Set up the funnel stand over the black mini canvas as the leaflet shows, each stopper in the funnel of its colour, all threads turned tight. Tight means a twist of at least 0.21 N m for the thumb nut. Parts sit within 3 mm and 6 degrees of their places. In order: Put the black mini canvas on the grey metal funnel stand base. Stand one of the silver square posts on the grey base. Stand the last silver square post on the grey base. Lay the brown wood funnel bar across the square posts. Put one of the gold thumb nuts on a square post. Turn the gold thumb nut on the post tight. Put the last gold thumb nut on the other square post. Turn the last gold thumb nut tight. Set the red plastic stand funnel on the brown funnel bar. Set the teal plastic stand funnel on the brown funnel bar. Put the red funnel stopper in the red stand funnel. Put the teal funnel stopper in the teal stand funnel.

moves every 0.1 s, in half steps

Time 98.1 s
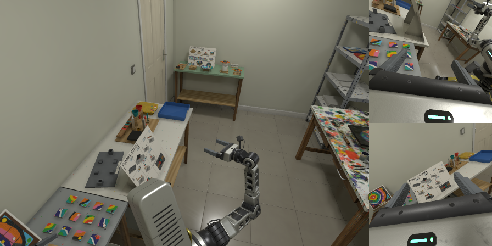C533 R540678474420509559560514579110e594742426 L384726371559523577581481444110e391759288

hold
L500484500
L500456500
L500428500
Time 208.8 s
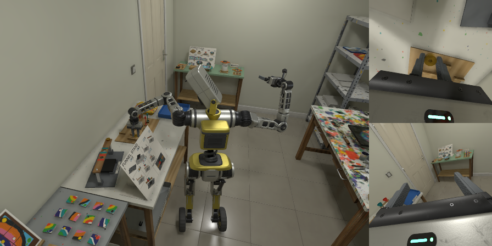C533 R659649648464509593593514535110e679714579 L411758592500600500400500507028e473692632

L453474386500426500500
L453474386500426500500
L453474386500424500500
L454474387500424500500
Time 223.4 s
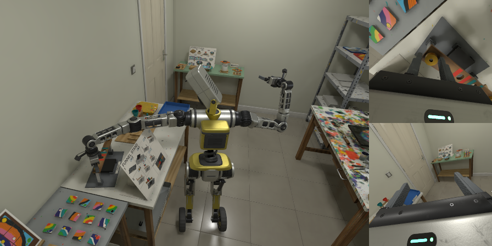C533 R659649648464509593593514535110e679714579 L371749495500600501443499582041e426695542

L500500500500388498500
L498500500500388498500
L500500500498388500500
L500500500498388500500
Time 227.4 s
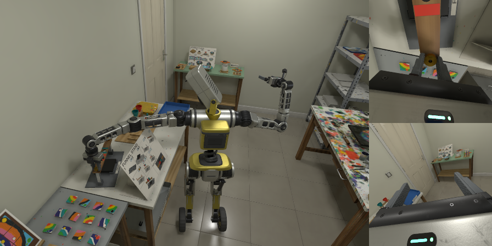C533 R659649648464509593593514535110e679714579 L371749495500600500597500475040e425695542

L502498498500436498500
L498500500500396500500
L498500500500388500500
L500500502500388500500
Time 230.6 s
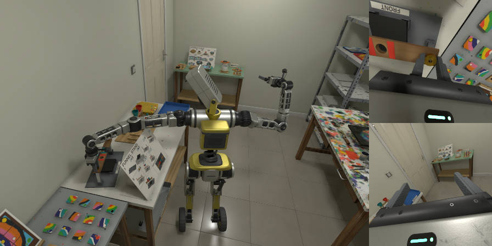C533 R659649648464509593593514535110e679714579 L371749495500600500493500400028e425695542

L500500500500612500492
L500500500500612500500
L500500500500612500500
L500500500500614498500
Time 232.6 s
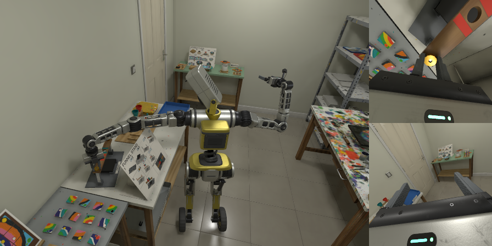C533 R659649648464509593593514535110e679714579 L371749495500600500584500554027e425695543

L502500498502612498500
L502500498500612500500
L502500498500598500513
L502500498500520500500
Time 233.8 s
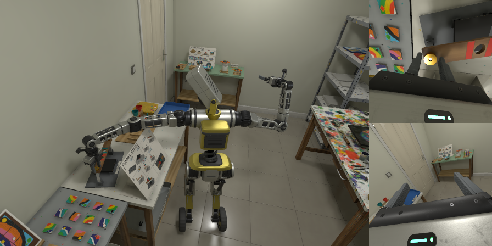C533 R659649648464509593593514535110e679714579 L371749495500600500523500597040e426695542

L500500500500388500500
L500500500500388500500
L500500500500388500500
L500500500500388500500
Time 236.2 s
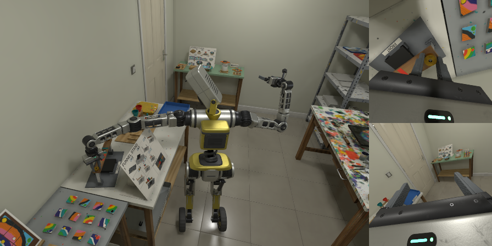C533 R659649648464509593593514535110e679714579 L371749495500600500422500438029e425695542

L502500500500612500500
L502500500502612500500
L500500502502612498500
L500500502500612498500
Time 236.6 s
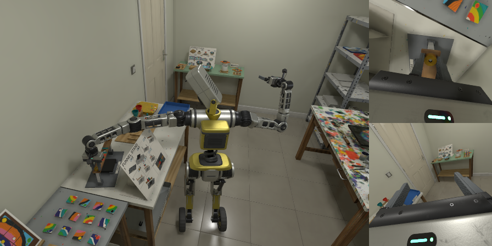C533 R659649648464509593593514535110e679714579 L371750495500600500401500516029e426695542

L502500500500612500500
L502500500500610500500
L502500500500610500500
L502500500500612498500
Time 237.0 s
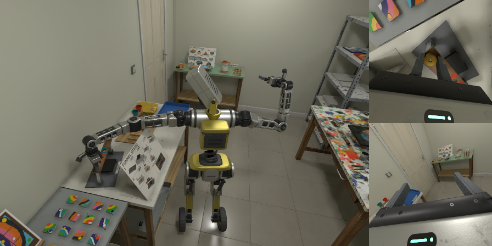C533 R659649648464509593593514535110e679714579 L371750495500600500436500577029e425695542

L502500500500612498500
L502500500500612500500
L502500500500604500500
L500500500500566500500
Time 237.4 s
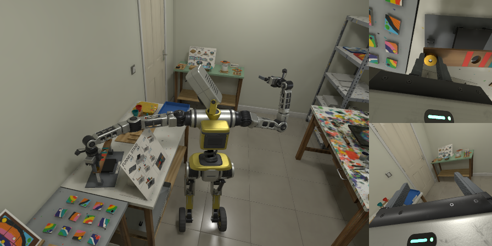C533 R659649648464509593593514535110e679714579 L371750495500600500518500598029e425695543

hold
hold
hold
L502500500502518500500
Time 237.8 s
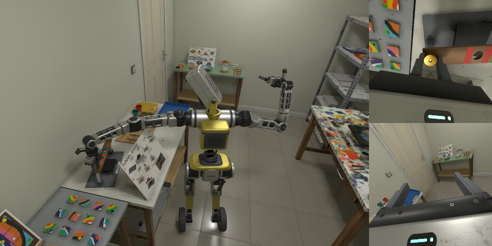C533 R659649648464509593593514535110e679714579 L371750495500600500522500597029e425695542

L502500500502534500500
L502500500500540500500
L502500500500540500500
L502500500500540498500
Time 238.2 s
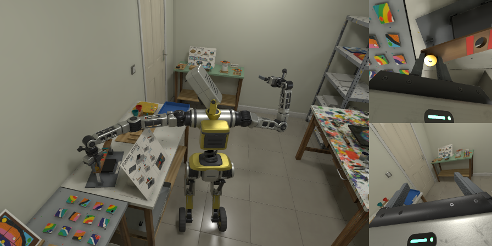C533 R659649648464509593593514535110e679714579 L371750495500600500548500588029e425695543

L502500498500540498500
L502500498502540500500
L502500498502538500500
L502500498500524500500
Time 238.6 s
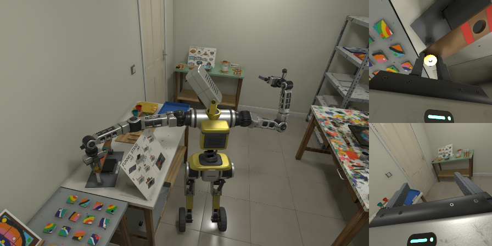C533 R659649648464509593593514535110e679714579 L371750495500600500572500569030e426695542

L502500498500510500500
hold
hold
L500500500500516498500
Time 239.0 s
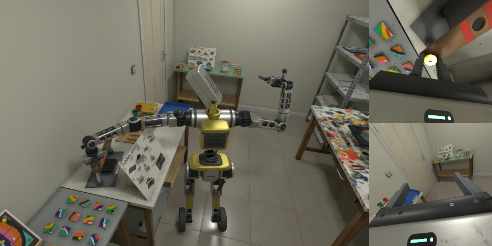C533 R659649648464509593593514535110e679714579 L371750495500600500575500567029e426695542

L500500500500532500500
L500500500500540500500
L500500500500538500500
L500500500500522500500
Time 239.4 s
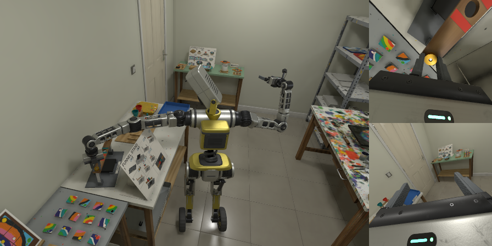C533 R659649648464509593593514535110e679714579 L371750494500600500590500544028e426695542

hold
L500500502500500500500
hold
hold
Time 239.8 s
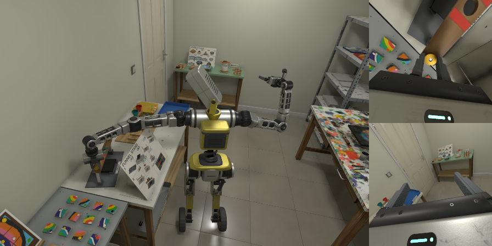C533 R659649648464509593593514535110e679714579 L371750494500600500590500543028e425695542

L498500502500528500500
L498500502500556500500
L500500500500566500500
L500500500502568500500
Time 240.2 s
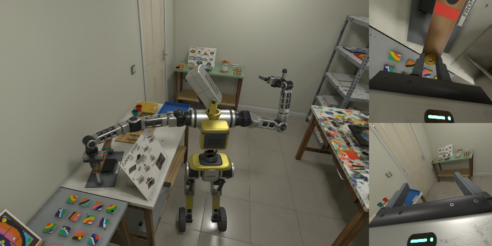C533 R659649648464509593593514535110e679714579 L371750495500600500600500508028e425695543

L500500500502570500500
L500500500500570500500
L500500500500570500500
L502500500500566498500
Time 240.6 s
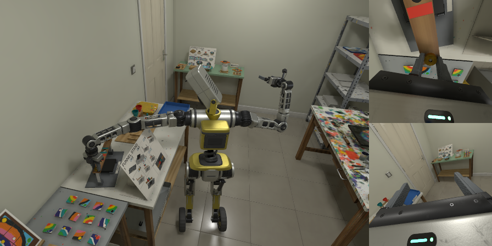C533 R659649648464509593593514535110e679714579 L371750495500600500593500464030e426695542

L502500500500542498500
hold
L502500500500502500500
hold
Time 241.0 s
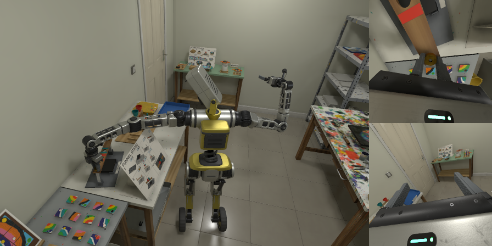C533 R659649648464509593593514535110e679714579 L371750495500600500585500447028e426695542

hold
L500500500500498500512
hold
hold
hold
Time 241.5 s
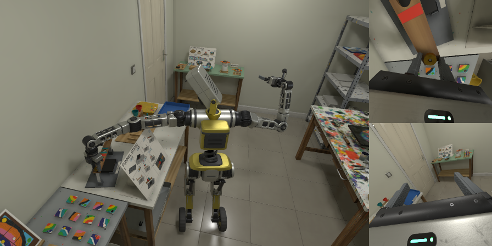C533 R659649648464509593593514535110e679714579 L371750495500600500585500448040e426695542

L500500500500494500500
L500500500500458500500
L500500500500418500500
L500500500500398500500
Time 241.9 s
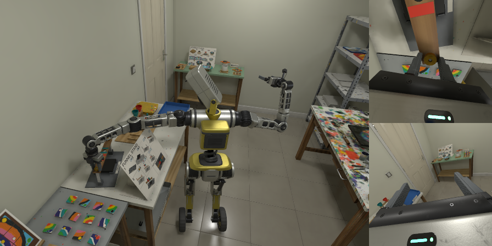C533 R659649648464509593593514535110e679714579 L371750495500600500597500476040e426695542

L500500500500402500500
L500500500500438500500
L500500500500476500500
hold
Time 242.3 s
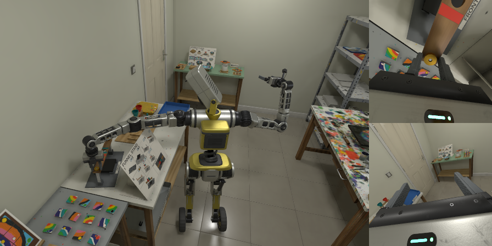C533 R659649648464509593593514535110e679714579 L371750495500600500597500524040e425695542

L500500500500500500478
hold
hold
L500500500
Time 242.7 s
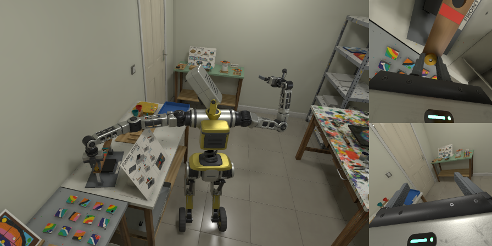C533 R659649648464509593593514535110e679714579 L371750495500600500597500524028e425695542

L500500500500504500500
L500500500500520500500
L500500500500536500500
L500500500500542500500
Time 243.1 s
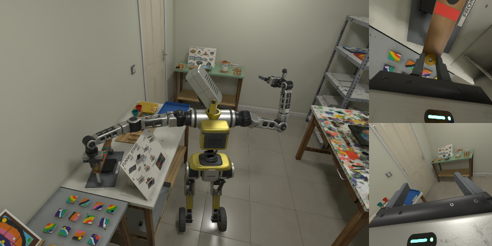C533 R659649648464509593593514535110e679714579 L371750495500600500599500514028e425695542

L500500502500544498500
L500500502500530498500
hold
L500500500500504500500
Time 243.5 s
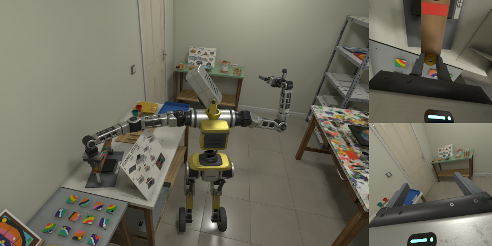C533 R659649648464509593593514535110e679714579 L371750495500600500600500491029e426695542

hold
hold
L500500500500502500513
hold
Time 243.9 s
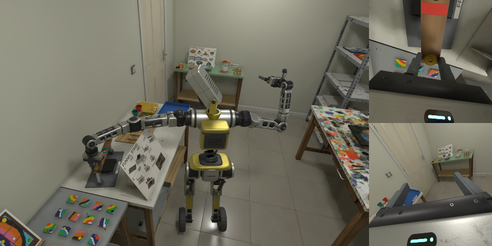C533 R659649648464509593593514535110e679714579 L371750495500600500600500490042e426695542

hold
hold
L500494500
L500470500
L501446504500500500538
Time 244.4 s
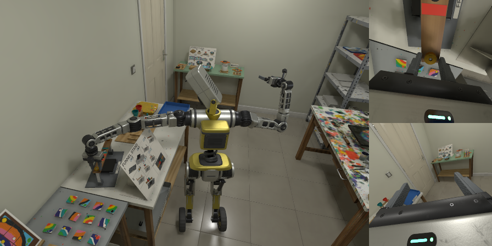C533 R659649648464509593593514535110e679714579 L371747495500600500599500490042e425694542

L506438525502496502500
L508444554504492501500
L511466584507488503500
L517490603507486503500
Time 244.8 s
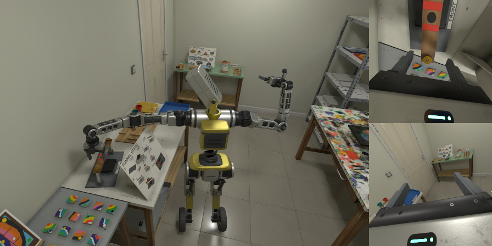C533 R659649648464509593593514535110e679714579 L373736505499600503600501495080e423692555

L520502612507484503500e501488623
L520502614506484501500
L520502612509484502500
L520502612509484502500
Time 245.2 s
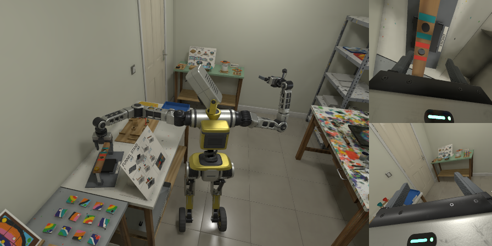C533 R659649648464509593593514535110e679714579 L377736527496600507600503505080e425690581

L520502612509484502500
L520502612507484503500
L517500611507486503500
L518500613508486500500
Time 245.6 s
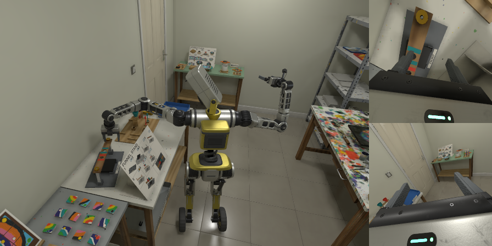C533 R659649648464509593593514535110e679714579 L381736554492599512598506519080e434687601

L518500613508484500500
L519502611509484502500e557500569
L519502611509484502500e560504564
L517500611507484503500
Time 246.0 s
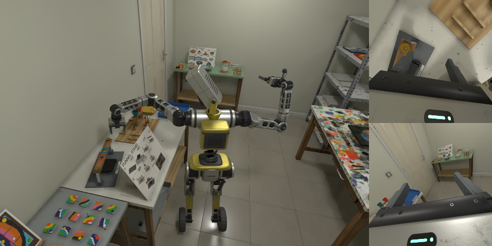C533 R659649648464509593593514535110e679714579 L386737578489598517595505531080e446687616

L517500611507486503500
L518500613509486504500
L520500612509484502500
L519500611507484503500
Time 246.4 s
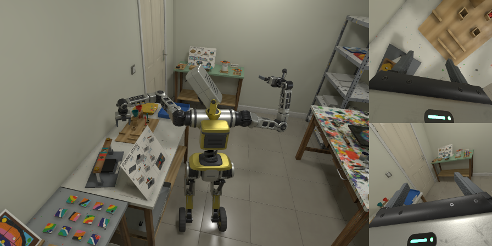C533 R659649648464509593593514535110e679713579 L390737603484597521591505542080e461686627

L517502611507484503500
L517500611509484502500
L517500611509484504500
L517500611507484505500
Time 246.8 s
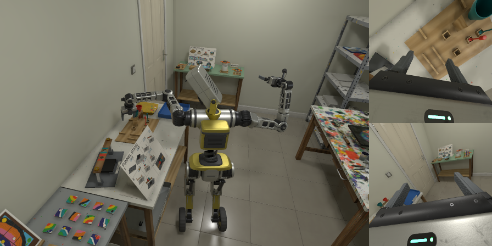C533 R659649648464509593593514535110e679714579 L394737627480595524585505553080e474687633

L518500613507486503500
L517500611509484502500
L517502611509484504500
L519500611507484505500
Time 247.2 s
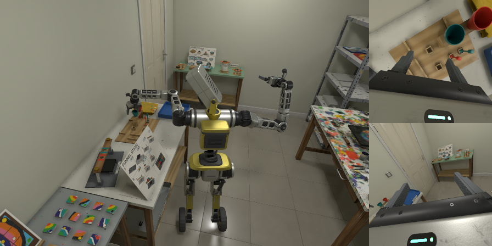C533 R659649648464509593593514535110e679714579 L397737651474593527578504563080e484689635

L519500611507484503500
L517500611509484502500
L517500611509484504500
L516502607509484504500
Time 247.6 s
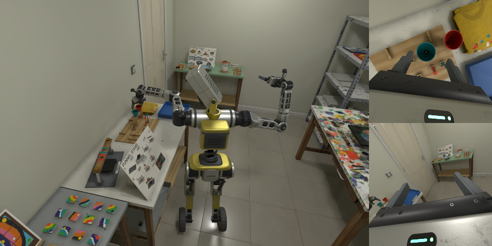C533 R659649648464509593593514535110e679714579 L402737675469591528570502572080e486691636

L509512594507488503500
L499526578504490501500
L489544552504494501500
L482556531
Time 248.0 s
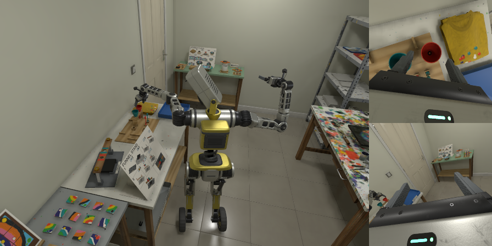C533 R659649648464509593593514535110e679714579 L402742693466589529564500576080e480696634

L480556519
L482546512
L489526507
hold
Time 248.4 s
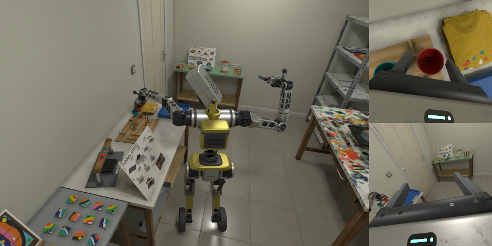C533 R659649648464509593593514535110e679714579 L399752695466589529564500577080e472700632

hold
hold
L500502500500498500493
L498502500500498500472
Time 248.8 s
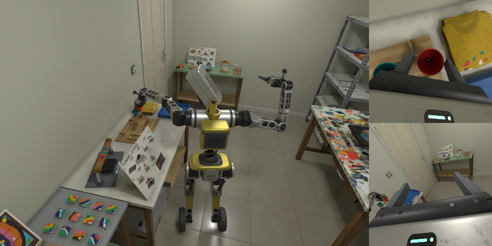C533 R659649648464509593593514535110e679714579 L399752696465589529564500577060e472700632

hold
hold
hold
L500498500
L500478500
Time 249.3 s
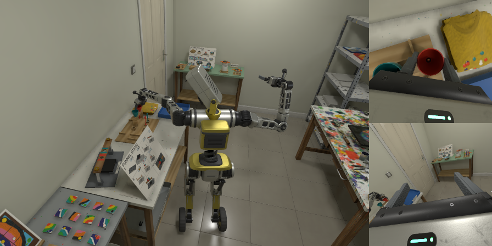C533 R659649648464509593593514535110e679714579 L399752696465589529564500577058e471700631

L500456500
L500436500
L500424498498500500500
L500412498
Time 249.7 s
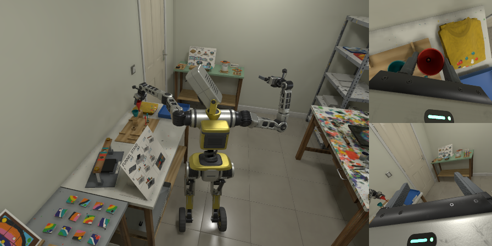C533 R659649648464509593593514535110e679714579 L399737696465589529564500577058e472694632

L499406496500498500500
L495408479500494500500
L492418457500488500500
L488434431500480500500
